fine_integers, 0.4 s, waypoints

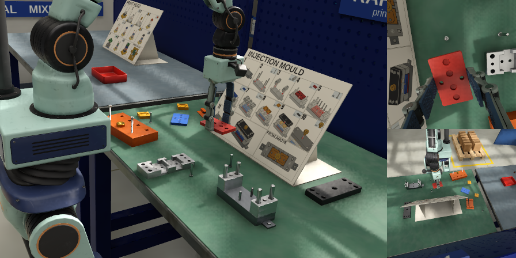R 446 -37 117, 1 0 -100, -98 -18 -1, 55. Base. Camera -236 -913 548, 52 76 -39, 84 -54 8
44644,-3686,11671,-24117,20053,-141,5533,0,0,0

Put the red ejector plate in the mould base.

41226,-13836,15528,-23337,21094,-69,4553,6,-11,0
